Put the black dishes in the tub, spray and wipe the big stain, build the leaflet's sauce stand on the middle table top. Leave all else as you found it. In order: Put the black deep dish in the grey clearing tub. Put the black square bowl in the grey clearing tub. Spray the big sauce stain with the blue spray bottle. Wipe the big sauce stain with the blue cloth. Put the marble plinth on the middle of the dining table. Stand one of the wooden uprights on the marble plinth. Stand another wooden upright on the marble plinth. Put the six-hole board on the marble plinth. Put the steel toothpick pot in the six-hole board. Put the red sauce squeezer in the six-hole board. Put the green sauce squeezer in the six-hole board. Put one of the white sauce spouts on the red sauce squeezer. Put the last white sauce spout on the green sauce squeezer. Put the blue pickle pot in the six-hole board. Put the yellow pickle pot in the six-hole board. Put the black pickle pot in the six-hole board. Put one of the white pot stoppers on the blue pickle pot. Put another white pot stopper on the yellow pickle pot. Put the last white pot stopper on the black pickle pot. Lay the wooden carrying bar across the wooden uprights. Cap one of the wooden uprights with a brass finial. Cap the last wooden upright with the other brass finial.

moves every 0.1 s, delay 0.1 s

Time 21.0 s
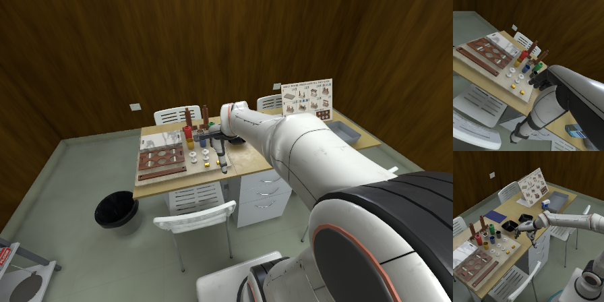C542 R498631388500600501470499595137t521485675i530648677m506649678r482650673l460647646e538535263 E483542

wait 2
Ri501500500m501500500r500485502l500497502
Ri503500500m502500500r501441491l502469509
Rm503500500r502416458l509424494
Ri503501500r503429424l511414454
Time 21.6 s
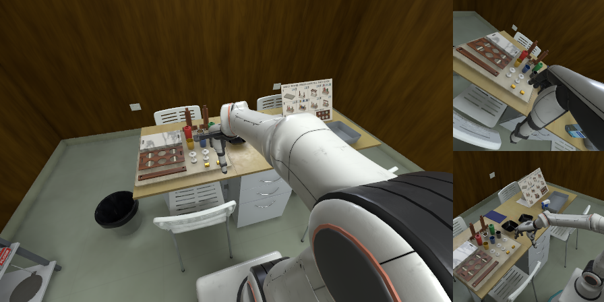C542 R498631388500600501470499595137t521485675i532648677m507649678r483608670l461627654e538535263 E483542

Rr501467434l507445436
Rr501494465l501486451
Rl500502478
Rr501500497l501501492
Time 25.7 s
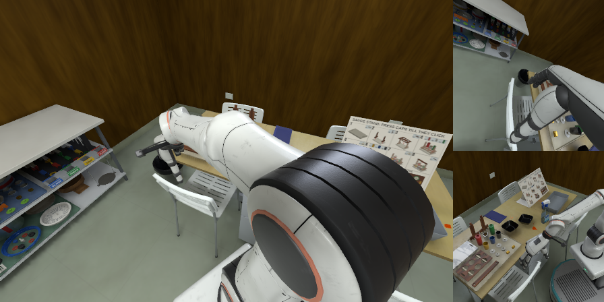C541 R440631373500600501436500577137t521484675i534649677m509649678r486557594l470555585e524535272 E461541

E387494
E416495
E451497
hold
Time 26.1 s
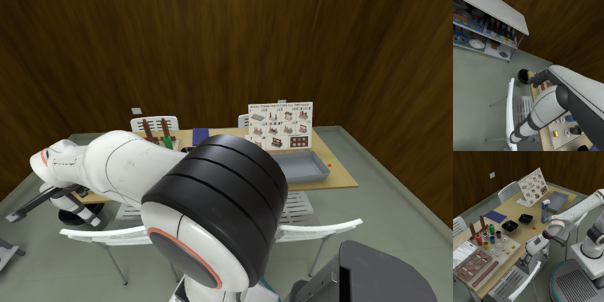C540 R383632327500600500409500540137t521484675i534649677m509649678r486557594l470555585e504536275 E434540

hold
hold
hold
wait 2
R506502512499505500500t500504501i500493501m500496500
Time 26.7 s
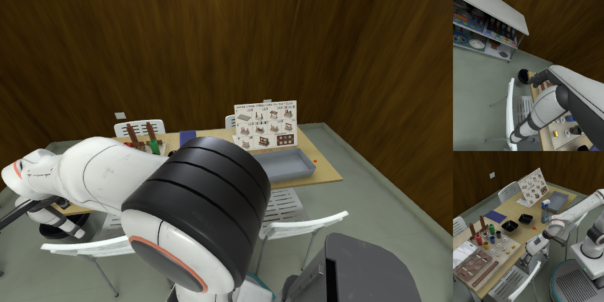C539 R379632321500600500407499536137t521484675i534649677m509649678r486557594l470555585e502536275 E432539

R512505525498510500500t500509501i500488501m500491500
R517508535497514500500t500511501i500486501m500488500
R519509541497517500500t500513500i500488500m500488500
R521509543497518500500t500512500i500489500m500488500
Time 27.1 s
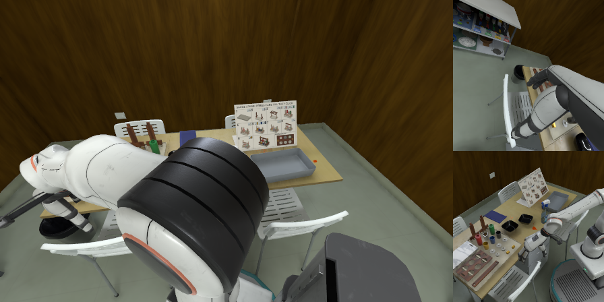C539 R383634331499600497412501548125t522493677i534637678m509641678r486557593l470555585e501536274 E432539

R523508544497518499500t500512500i500489500m500488500
R525508543497518499500t500514500i500489500m500488500
R526509543498518499500t500513500i500489500m500488500
R527508542498517499500t500511500i500489500m500488500
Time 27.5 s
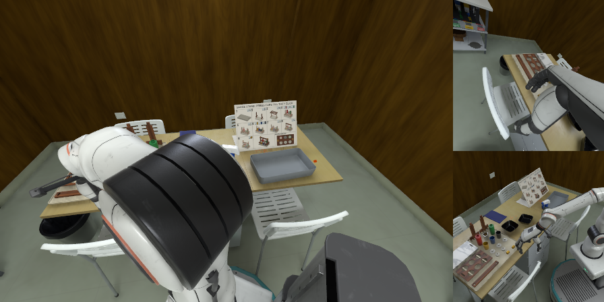C540 R393638349498600491429505570094t522508677i534622678m509625678r486557594l470555585e497535276 E432539

R528508541498517499500t500510500i500488500m500488500
R530508541498518499500t500510500i500488500m500488500
R532508540498518499500t500509500i500489500m500488500
R533507540497518499500t500509500i500494500m500495500
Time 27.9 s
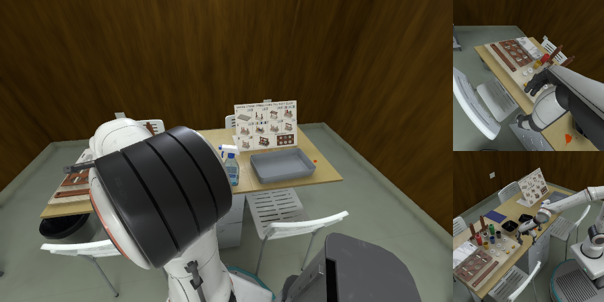C540 R404642367495599486450510586065t522522677i534607678m509610678r486557594l470555585e492535279 E432539

R533507539497518499500t500507500i500496500m500495500
R535508539498518499500t500503500m500497500
R535508538498518499500t500498500m500499500
R536507537498518499500t500509499i499495499m500495499r500500499l500500498
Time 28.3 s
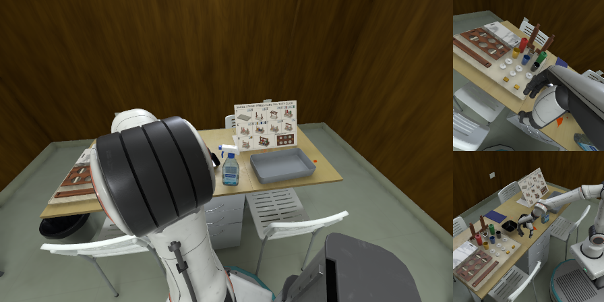C540 R419645384490598482475515596049t522531677i534600678m509602678r486557594l470555585e489536286 E432539

R536506536498518498500t500502500i500500499m500499500r500500501l501500500
R537507535497518498500t500508499i500497499m500496499r500500499l500500499
R537508535497518499500t500497500i500503500m500501500r500500501l500500501
R537508535497518499500
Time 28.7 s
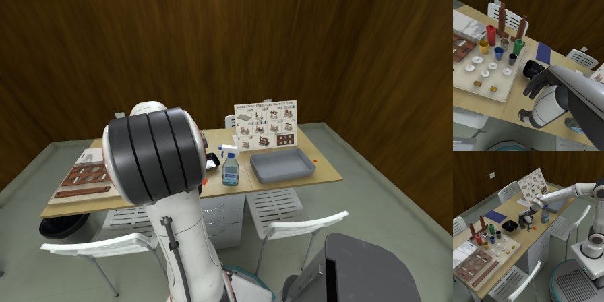C540 R434648400486597479502521598042t522535676i534598677m509599678r486557594l470555584e486537295 E432539

R538507533497518498500
R538507533498518498500i500501501
R537507532498517499500
R537507531497517499500
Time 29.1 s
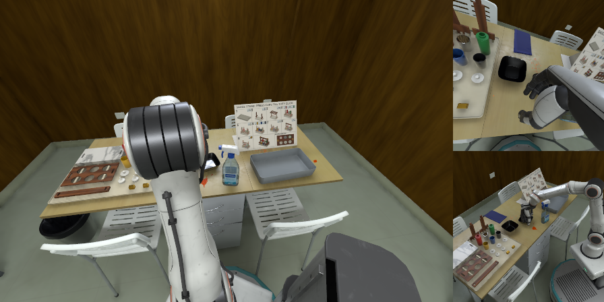C540 R450652415480596479528527592046t522533676i533600678m509600677r486557594l469555585e485540306 E432539

R537508531497518499500
R536508531497518498500
R536508530497518498500
R535508529497518499500
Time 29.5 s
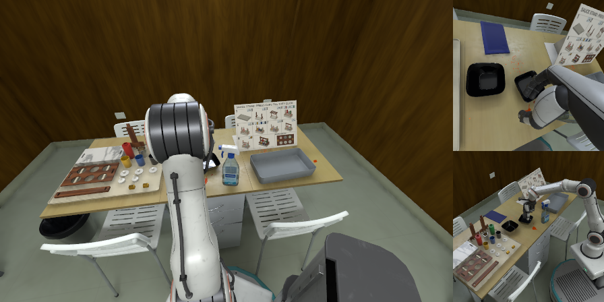C540 R466656429475594479552532580046t522533676i533600678m509600677r486557594l469555585e486546319 E432539

R534508528497517499500
R533508528497517499500
R532508527497518499500
R531509526497517499500
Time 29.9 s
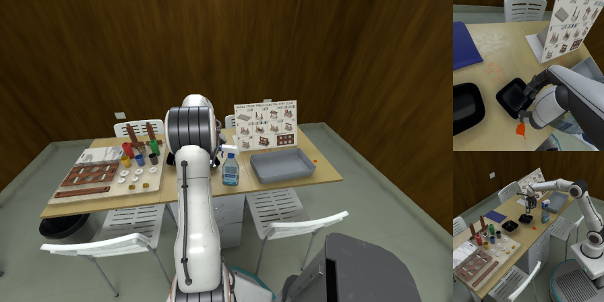C540 R481659442470593481571536561046t522533676i533600678m509600677r486557594l469555585e488555333 E432539

R528508523498515499500
R521506517499512499500
R514503512499508499500
R507501505
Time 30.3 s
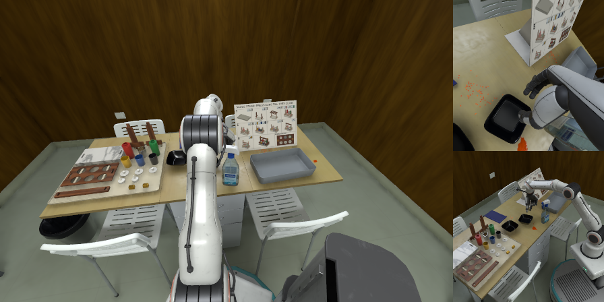C540 R493663453466593484583538541046t522533676i533600678m509600677r486557594l469555585e491565344 E432539

R502500501
hold
hold
hold
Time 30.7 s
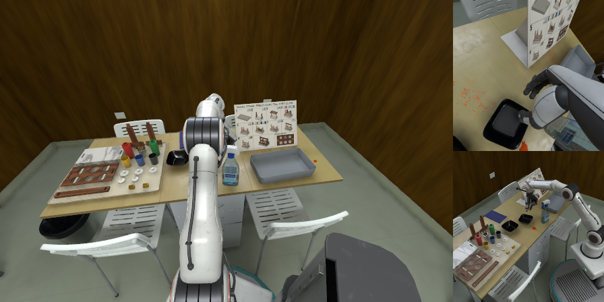C540 R494664454466593485584537538046t522533676i533600678m509600677r486557594l469555585e492567346 E432539

hold
hold
R500498498
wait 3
R499511498t500504501i500494500m500496501
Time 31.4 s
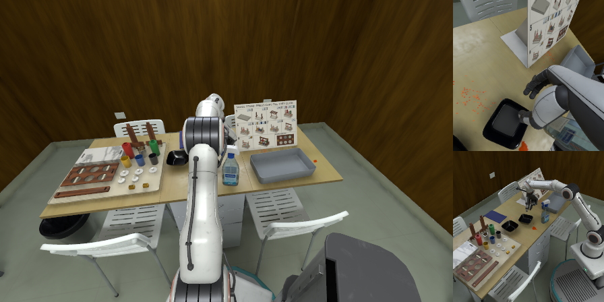C540 R494663454466593485584537539046t522533676i533600678m509600677r486557594l469555585e492567346 E432539

R498523497
R496529496t500504500i500494499m500495500
R494527495t500506500i500494500m500494500
R493523495i500495500m500494500
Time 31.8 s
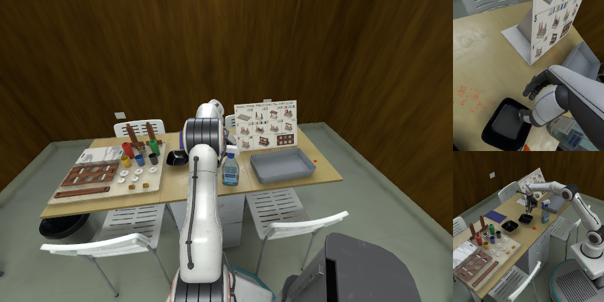C540 R494672453466593484584537539037t522537677i533594678m509596678r486557594l469555585e492569347 E432539

R494518496500499500500t500504500i500496500m500495500
R496510497t500505500i500494500m500494500
Rt499505500m500494500
Rt499505500i500495500m500495500
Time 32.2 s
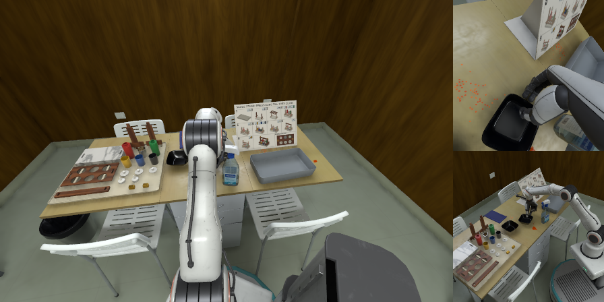C540 R491680452466593484584538539025t522542677i533588678m509589678r486557594l469555585e491570348 E432539

Rt500505500i500494500m500494500
Rt500505500i500494500m500494500
Rt500505500i500494500m500494500
Rt500505500i500494500m500494500
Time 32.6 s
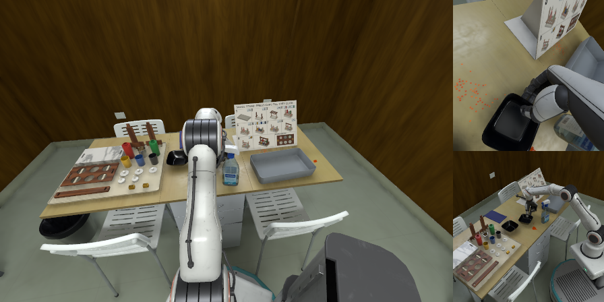C540 R491680452466593484584537539011t521549677i533581678m509581678r486557594l469555585e491570348 E432539

Rt500506500i500494500m500494500
Rt500502499i500498499m500499499
Rt501509497i499495498m500496497r500500498l501500498
Rt502520493i498491496m500491495r500500496l501501496
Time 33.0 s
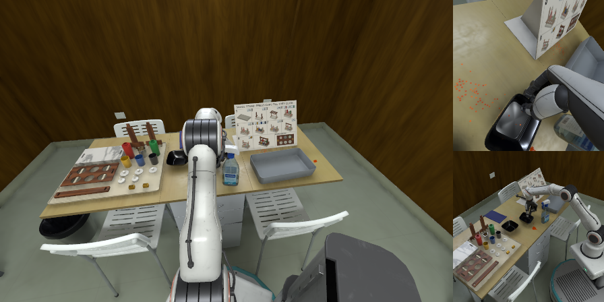C540 R491680452466593484584537539001t521553677i534575679m509575679r486557594l469555585e491570348 E432539

Rt503530488i496485493m499487493r500500496
Rr500500496l501501496
Rt503529488i496485494m498486493r500500496l501501496
Rr500500496
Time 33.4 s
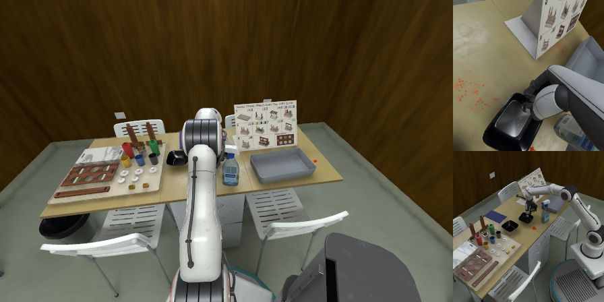C540 R491680452466593484584537539000t521556676i533575678m509574677r486557590l470556581e491570348 E432539

R500496499r499501496l500501497
R500485499r499501496l500501497
R502473499
R513467497500501500500r500501496l500501497
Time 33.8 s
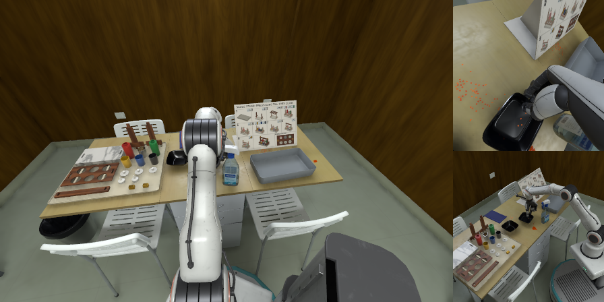C540 R491678452466593484584537539000t521556676i533575678m507574677r486558584l470558576e491569347 E432539

R526469494500503500500
R539475491500504501500l500501497
R547480490500504501500r500502498
R551483490499503501500
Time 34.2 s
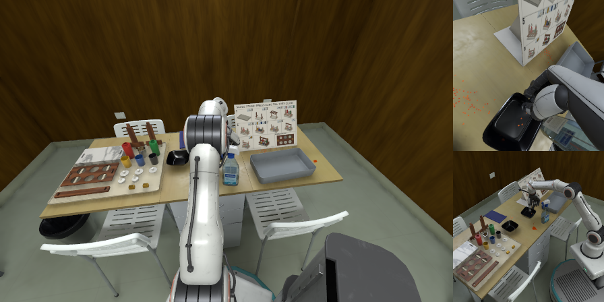C540 R501665450466593486585537536000t521556676i533575678m507574677r486559581l469559573e495564343 E432539

R550484491499503500500
R550484491500503500500
R551484491500503500500
R550487491500503500500
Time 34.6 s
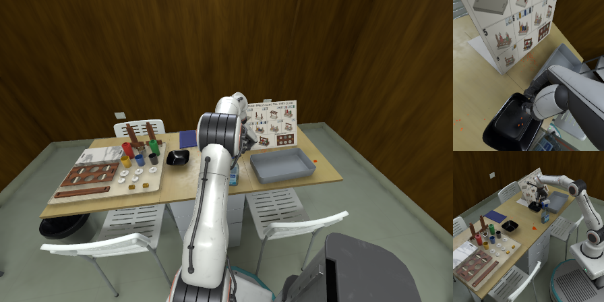C540 R524658446464592487587538532000t521556676i533575678m507574677r486560579l469559572e503561340 E432539

R550488491500504499500
R550488490500504499500
R550489489500503499500
R551491489500503499500
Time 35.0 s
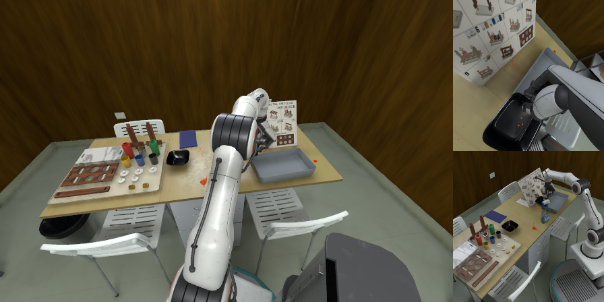C540 R546653443463592489588538527000t521556676i533575678m507574677r486560579l469559572e512562338 E432539

R550492488500503499500
R548495487500504500500
R542499488500503500500t503528489r499501500
R525508492500502499500
